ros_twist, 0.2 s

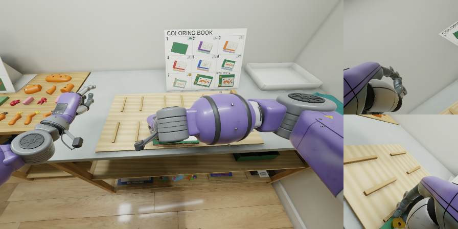R 429 38 41, -1 1 -100, 93 37 0, 15, tips 15 31 124, 24 61 125, 6 63 125, -10 42 56. L 552 294 114, 75 -8 -66, -66 7 -75, 0, tips 33 -78 95, 29 -110 121, 5 -40 64, -10 -38 59. Base. Head -3 49. Camera 178 -4 458, 65 -4 -76, -6 -100 0

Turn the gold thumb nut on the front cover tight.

right_twist: {linear: {x: -0.001, y: 0.002, z: 0.001}, angular: {x: -0.01, y: -0.02, z: -1.25}}
right_gripper: {position: 0.001}
right_thumb: {thumb_x: 0.000, thumb_y: 0.000, thumb_z: 0.000}
right_index: {index_x: 0.000, index_y: 0.000, index_z: 0.000}
right_middle: {middle_x: 0.000, middle_y: 0.000, middle_z: 0.000}
right_ring: {ring_x: 0.000, ring_y: 0.000, ring_z: 0.000}
left_twist: {linear: {x: 0.000, y: 0.000, z: 0.000}, angular: {x: 0.00, y: 0.00, z: 0.00}}
left_gripper: {position: 0.000}
left_thumb: {thumb_x: 0.000, thumb_y: 0.000, thumb_z: 0.000}
left_index: {index_x: 0.000, index_y: 0.000, index_z: 0.000}
left_middle: {middle_x: 0.000, middle_y: 0.000, middle_z: 0.000}
left_ring: {ring_x: 0.000, ring_y: 0.000, ring_z: 0.000}
cmd_vel: {linear: {x: 0.000, y: 0.000}, angular: {z: 0.00}}
head: {pan: 0.00, tilt: 0.00}
